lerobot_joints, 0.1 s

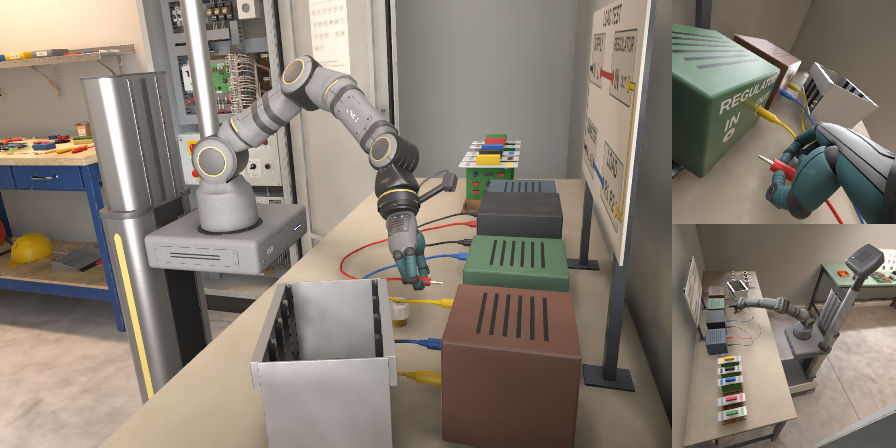R joints -9 51 -49 83 8 31 77, 555 -298 40, 30 -2 -95, -7 -100 0, 3, tips 14 27 90, 16 46 92, 5 38 52. Torso joints 519. Base. Camera 677 -992 372, -32 90 -31, 95 32 -7
{"j1.pos": -9.2, "j2.pos": 51.1, "j3.pos": -48.8, "j4.pos": 83.1, "j5.pos": 7.7, "j6.pos": 31.0, "j7.pos": 76.6, "grip.pos": 3, "thumb_x.pos": 14.4, "thumb_y.pos": 26.9, "thumb_z.pos": 89.7, "index_x.pos": 16.1, "index_y.pos": 46.1, "index_z.pos": 91.8, "middle_x.pos": 5.2, "middle_y.pos": 38.2, "middle_z.pos": 52.0, "t1.pos": 518.8, "forward.pos": 0.0, "left.pos": 0.0, "turn_left.pos": 0.0}

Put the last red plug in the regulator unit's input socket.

{"j1.pos": -7.8, "j2.pos": 53.3, "j3.pos": -48.1, "j4.pos": 78.6, "j5.pos": 8.5, "j6.pos": 32.5, "j7.pos": 77.5, "grip.pos": 0, "thumb_x.pos": 16.0, "thumb_y.pos": 37.5, "thumb_z.pos": 84.6, "index_x.pos": 17.9, "index_y.pos": 34.9, "index_z.pos": 84.4, "middle_x.pos": 5.2, "middle_y.pos": 38.3, "middle_z.pos": 52.6, "t1.pos": 518.8, "forward.pos": 0.0, "left.pos": 0.2, "turn_left.pos": 0.0}
